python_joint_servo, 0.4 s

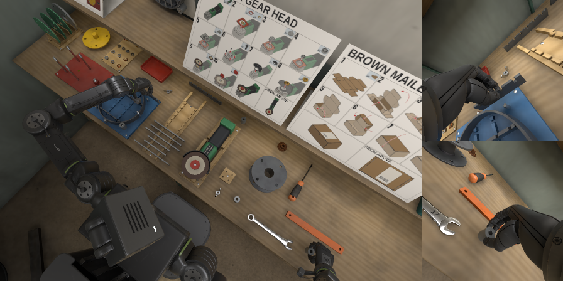R joints 119 121 -109 108 89 -65 -17, 331 -552 53, 0 0 -100, 100 8 0, 17, tips 13 23 104, 20 54 105, 5 52 105, -8 36 47, -18 35 42. L joints 111 85 -112 111 71 -53 32, 506 402 81, 5 0 -100, -100 1 -5, 0, tips 12 -34 104, 21 -45 105, 6 -46 105, -8 -35 47, -18 -35 43. Torso joints 613. Base. Camera 190 -158 1013, 29 18 -94, 57 -82 2
right.servo_j([2.080, 2.109, -1.895, 1.889, 1.548, -1.141, -0.297])
right.gripper.move(0.017)
right.move_thumb(0.013, 0.023, 0.104)
right.move_index(0.020, 0.054, 0.105)
right.move_middle(0.005, 0.052, 0.105)
right.move_ring(-0.008, 0.036, 0.047)
right.move_little(-0.018, 0.035, 0.042)
left.servo_j([1.933, 1.482, -1.955, 1.933, 1.241, -0.922, 0.560])
left.gripper.move(0.000)
left.move_thumb(0.012, -0.034, 0.104)
left.move_index(0.021, -0.045, 0.105)
left.move_middle(0.006, -0.046, 0.105)
left.move_ring(-0.008, -0.035, 0.047)
left.move_little(-0.018, -0.035, 0.043)
torso.move(0.613)
base.move(0.000, 0.000, 0.000)

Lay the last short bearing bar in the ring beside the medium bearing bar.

right.servo_j([2.080, 2.108, -1.895, 1.888, 1.547, -1.141, -0.296])
right.gripper.move(0.002)
right.move_thumb(0.015, 0.044, 0.097)
right.move_index(0.019, 0.043, 0.102)
right.move_middle(0.005, 0.043, 0.101)
left.servo_j([1.919, 1.638, -1.898, 1.777, 1.420, -0.888, 0.187])
left.move_thumb(0.019, -0.071, 0.079)
left.move_index(0.014, -0.024, 0.094)
left.move_middle(0.003, -0.028, 0.094)
left.move_ring(-0.008, -0.034, 0.048)
